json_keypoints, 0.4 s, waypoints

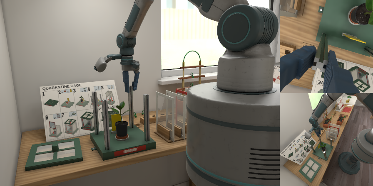R 518 384 243, 0 0 -100, -43 90 -1, 19. Base. Camera -646 294 477, 98 3 -21, 2 -100 -3
{"arm": {"points": [518.0, 384.7, 363.5, 526.7, 366.5, 243.6, 510.0, 401.9, 243.4]}, "base": [0.0, 0.0, 0.000]}

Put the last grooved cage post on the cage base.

{"arm": {"points": [518.3, 384.4, 353.3, 522.9, 374.9, 233.4, 514.3, 393.2, 233.3]}, "base": [0.0, 0.1, 0.000]}
